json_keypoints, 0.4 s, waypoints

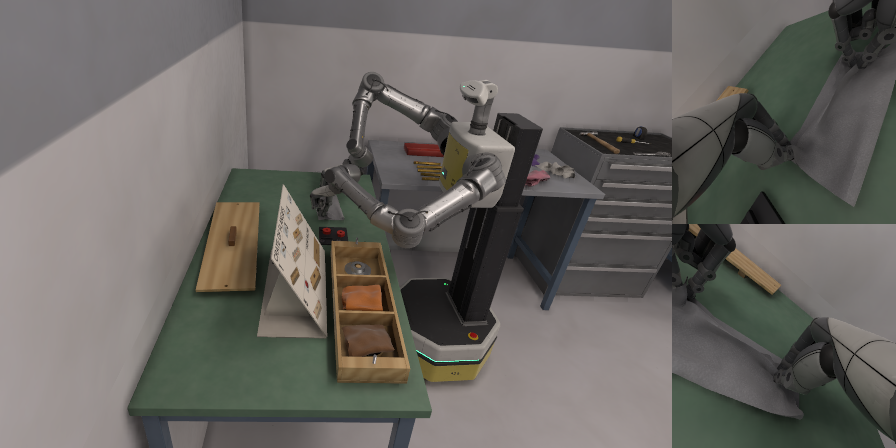R 631 -128 24, 22 0 -97, 97 -1 22, 0, tips 18 45 134, 18 58 135, 7 49 68, -11 46 60. L 665 59 28, 0 0 -100, -85 53 0, 0, tips 17 -44 135, 18 -57 136, 7 -48 68, -11 -47 60. Base. Camera 828 1554 866, -13 -85 -51, -99 11 7
{"right": {"points": [603.6, -127.2, 141.4, 620.8, -127.6, 22.2, 640.2, -127.7, 26.7], "thumb": [17.7, 45.3, 133.9], "index": [17.7, 57.6, 135.3], "middle": [7.2, 48.9, 67.8], "ring": [-10.8, 46.3, 60.3]}, "left": {"points": [665.1, 59.2, 147.9, 656.9, 64.2, 27.9, 673.8, 53.5, 27.9], "thumb": [17.4, -43.7, 134.7], "index": [18.3, -57.3, 136.2], "middle": [6.9, -48.4, 67.9], "ring": [-10.8, -47.1, 60.2]}, "base": [0.0, 0.0, 0.000]}

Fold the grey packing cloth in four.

{"right": {"points": [625.2, -128.4, 143.0, 621.3, -127.8, 22.7, 641.2, -128.0, 23.7], "thumb": [20.6, 71.9, 121.1], "index": [22.9, 31.8, 122.5]}, "left": {"points": [667.0, 58.9, 146.2, 658.7, 65.0, 26.3, 675.7, 54.2, 26.2], "thumb": [21.0, -74.0, 121.2], "index": [23.5, -26.0, 120.3], "middle": [6.9, -48.2, 67.7]}, "base": [0.2, 0.0, 0.000]}
